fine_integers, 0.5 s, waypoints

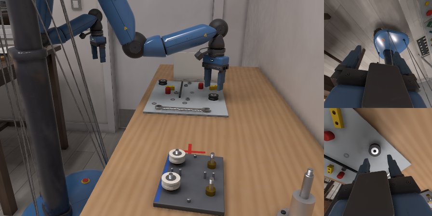R 474 -438 74, 0 0 -100, 14 -99 0, 53. L 277 250 87, 0 0 -100, 0 -100 0, 94. Base. Camera -329 -1199 427, 54 75 -38, 81 -58 0
47434,-43824,7433,-31339,-2169,70,5287,27674,25014,8688,-31412,-1,9,9400,0,0,0

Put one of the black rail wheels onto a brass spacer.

48955,-42787,5583,-31297,-2154,-39,5287,27636,24987,8704,-31416,-1,3,9400,-13,-13,-2
